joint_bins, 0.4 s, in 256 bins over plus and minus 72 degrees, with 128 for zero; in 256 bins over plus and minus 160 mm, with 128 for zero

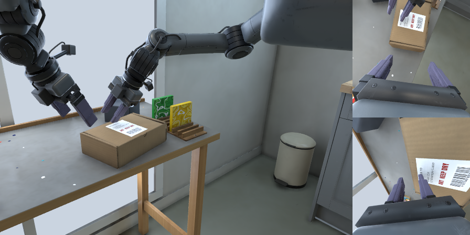R joints 51 22 -68 87 -50 -46 26, 573 -1 105, 48 26 -84, -87 0 -50, 38. L joints 100 48 -124 100 -38 20 -125, 497 180 173, 0 -50 -87, -100 1 0, 94. Torso joints 646. Base. Camera -47 564 410, 51 -78 -36, -83 -55 3

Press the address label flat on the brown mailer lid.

129 143 138 152 103 129 148 190 128 128 128 128 128 128 128 255 129 128 128 128
